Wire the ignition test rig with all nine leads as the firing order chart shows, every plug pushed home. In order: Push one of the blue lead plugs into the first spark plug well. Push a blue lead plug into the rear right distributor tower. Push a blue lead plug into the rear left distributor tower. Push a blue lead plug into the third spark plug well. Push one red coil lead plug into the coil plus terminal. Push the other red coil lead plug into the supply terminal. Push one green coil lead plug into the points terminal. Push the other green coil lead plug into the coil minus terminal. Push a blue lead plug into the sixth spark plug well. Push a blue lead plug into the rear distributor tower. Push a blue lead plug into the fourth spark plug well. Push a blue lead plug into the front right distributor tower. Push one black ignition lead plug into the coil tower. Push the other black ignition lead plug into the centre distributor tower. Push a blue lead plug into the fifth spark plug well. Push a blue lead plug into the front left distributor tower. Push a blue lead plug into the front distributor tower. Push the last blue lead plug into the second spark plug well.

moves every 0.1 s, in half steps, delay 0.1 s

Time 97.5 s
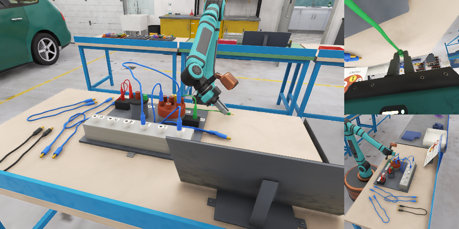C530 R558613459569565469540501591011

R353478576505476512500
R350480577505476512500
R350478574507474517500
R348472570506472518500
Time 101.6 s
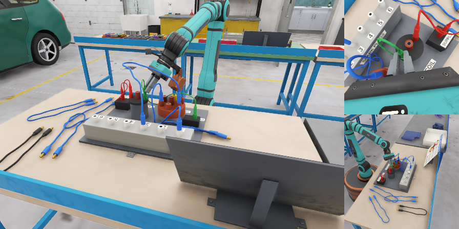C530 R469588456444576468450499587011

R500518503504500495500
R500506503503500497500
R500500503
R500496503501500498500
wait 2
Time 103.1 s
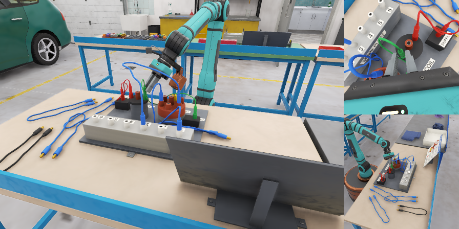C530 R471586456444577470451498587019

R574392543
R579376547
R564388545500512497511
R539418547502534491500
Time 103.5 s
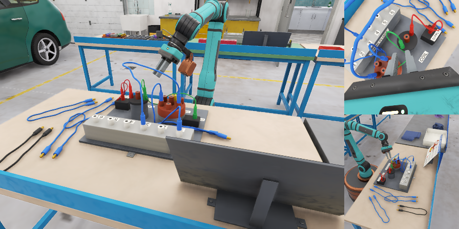C530 R482569463444577469451498587019

R516454548505556485500
R505478549506568484500
R504488551504574483500
R503494552503576481500
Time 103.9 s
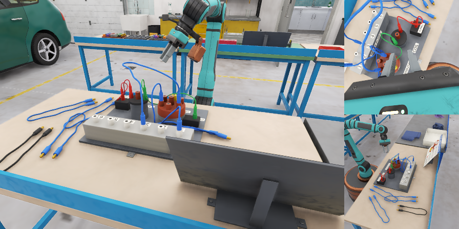C530 R488558471443581486475499597030

R501498554500578482500
R501500554499576480500
R503502552497576482500
R503500552494576482500
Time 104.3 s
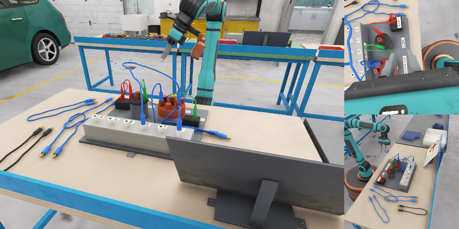C530 R488557482454588513527499596030

R503500552493576483500
R501500554489576485500
R501498554488576487500
R501498554486574488500
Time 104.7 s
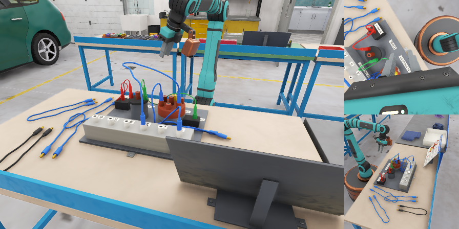C530 R489558491473593525567499574030

R501498551485574490500
R501500551484574491500
R500500552482574493500
R501500554481574494500
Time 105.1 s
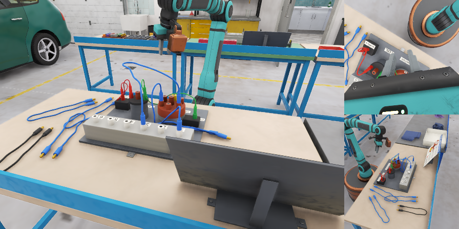C530 R489558499491597525593499536030

R500498552481574497500
R497500550482574500500
R492502546483574501500
R489504541483574504500
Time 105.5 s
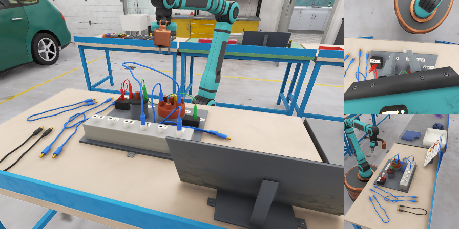C530 R488558508502599514600499490030

R483504535483574507500
R480506530484574510500
R475508526484574510500
R470512519485574511500
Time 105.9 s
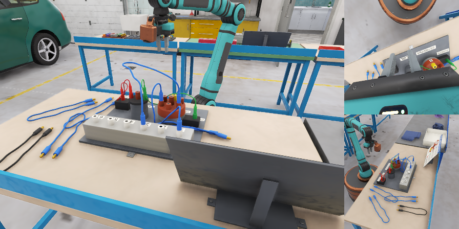C530 R486559514503600504588499452030

R464514514487574515500
R459514507488572516500
R453516502490572518500
R448520493493574518500
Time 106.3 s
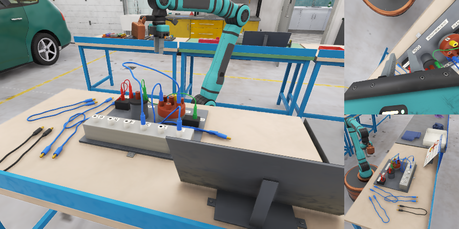C530 R479562516494600495552499415030

R444522489494574519500
R441524483497574519500
R439524482499574520500
R439526479501574520500
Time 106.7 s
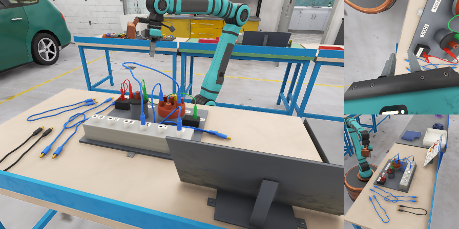C530 R470565515483598497515500401030

R437526478503574521500
R439526479504574520500
R439524479506574518500
R442524479508574518500
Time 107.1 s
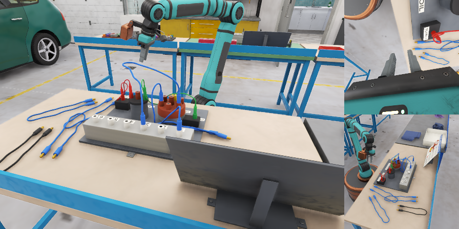C530 R458571510471595511464500407030

R442524479510574516500
R442526479514576515500
R442526479514576512500
R443526477516576512500
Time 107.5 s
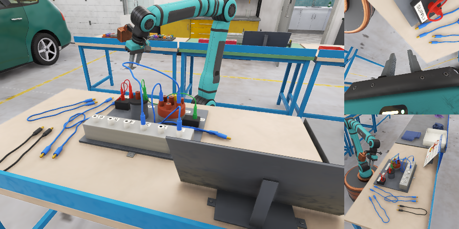C530 R447576506472591531426500433030

R443526477516574509500
R443526477518574507500
R446530477517574504500
R446538477519574503500
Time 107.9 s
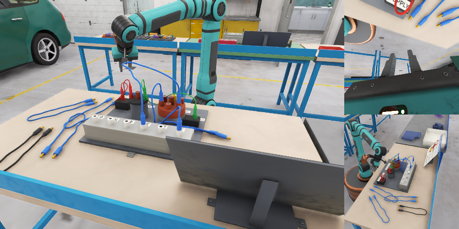C530 R436581502487586550404500473030

R449550477518574500500
R451566477517574499500
R459584480515570497500
R468602485513562498500
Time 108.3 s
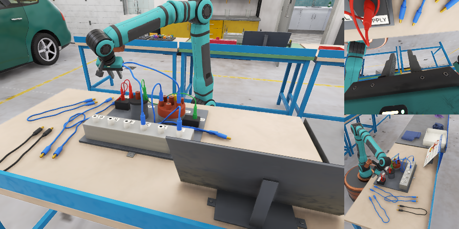C530 R428589498508580559401500513030

R479604490508548497500
R491588495504532498500
R500558497500516500500
R503528500
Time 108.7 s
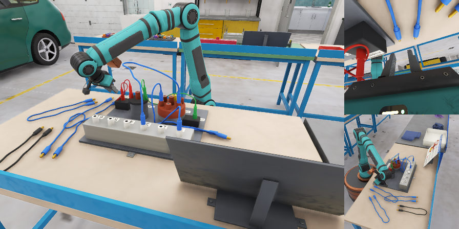C530 R423608496530576558411500546030

hold
hold
R502498501500500500500
hold
R502506501
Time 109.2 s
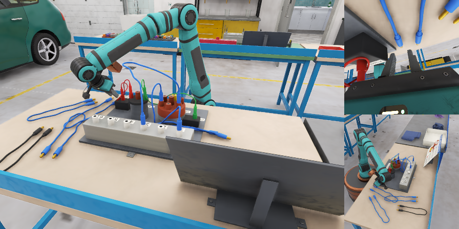C530 R423611496530576557412500547030

R502520501
R502532501
R502536501
R503534500
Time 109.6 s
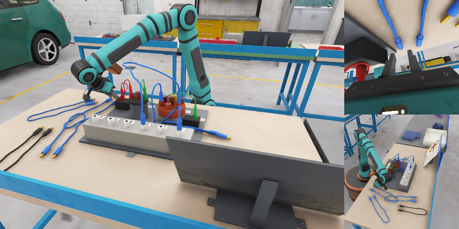C530 R423615496530576557412500547030

R503530500
R503522500
hold
R502502501
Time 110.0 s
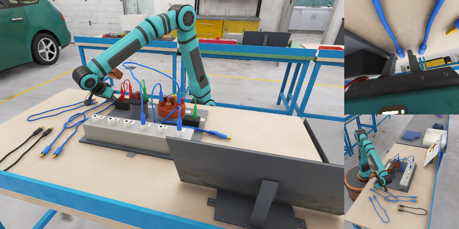C530 R423620495530576557412500547030

hold
R503498503500500500470
hold
hold
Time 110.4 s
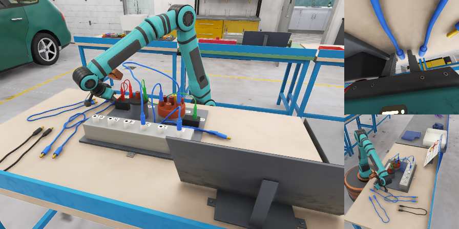C530 R423621496530576557412500547018

R502498501
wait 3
R502476501497500500500
R500452497495500503500
R494414489486498507500
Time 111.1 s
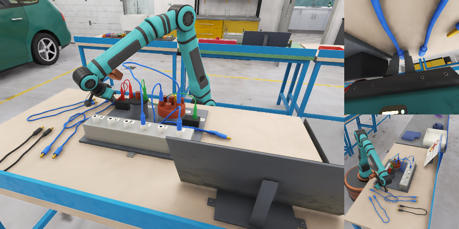C530 R423619496531577557412501547015

R484390473480494511500
R468378449467488517500
R453380423456484520500
R437392401445480524500
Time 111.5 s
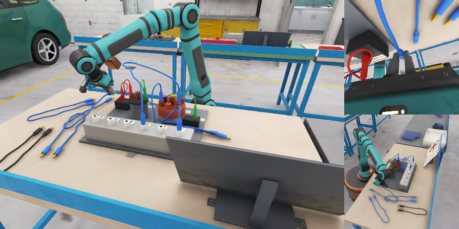C530 R419601490522586546410500543015

R430404385438476523500
R435420376435474523500
R448430371432474521500
R472442370431474519500
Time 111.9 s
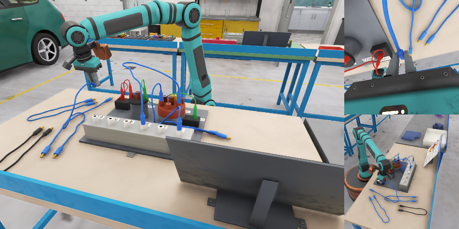C530 R407584469505599514404501529015

R495452371428474517500
R525464373427474514500
R550474374426474510500
R573488375427474505500
